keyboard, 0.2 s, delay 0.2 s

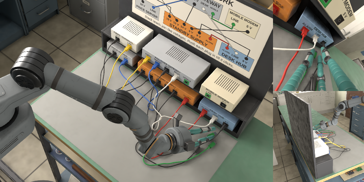R 341 1219 720, 85 34 41, 30 -94 15, 28. Base. Camera 1257, 3 80 60, 100 -4 0

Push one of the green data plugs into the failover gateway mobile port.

> d1 f8 s1
